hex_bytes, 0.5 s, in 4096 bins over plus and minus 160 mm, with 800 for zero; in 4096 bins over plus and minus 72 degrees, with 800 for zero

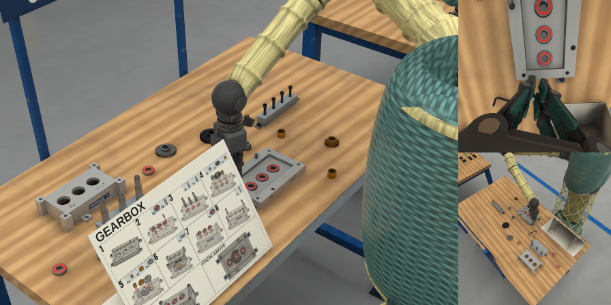R -22 1156 1445, 0 100 0, 50 0 -86, 9. Base. Camera 1242, -1 60 80, 100 2 0

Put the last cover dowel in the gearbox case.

CD3A687DF800800800FFF800800800
